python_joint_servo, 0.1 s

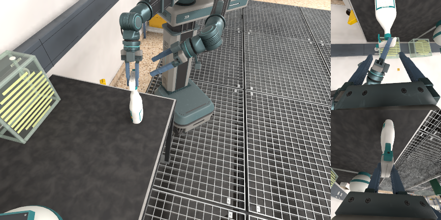R joints 57 78 72 12 -66 -27, 445 -689 1098, 38 -24 -89, 53 85 0, 24. L joints -48 184 219 56 -77 -81, 477 -602 1180, -45 -70 -55, 84 -54 0, 80. Torso joints 824. Camera 1017 -892 1662, -52 35 -78, 51 86 3
right.servo_j([0.987, 0.078, 0.072, 0.202, -1.148, -0.470])
right.gripper.move(0.024)
left.servo_j([-0.846, 0.184, 0.219, 0.969, -1.337, -1.412])
left.gripper.move(0.080)
torso.move(0.824)

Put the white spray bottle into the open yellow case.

right.servo_j([1.001, 0.076, 0.069, 0.203, -1.143, -0.463])
right.gripper.move(0.000)
left.servo_j([-0.844, 0.181, 0.215, 0.963, -1.337, -1.416])
torso.move(0.825)
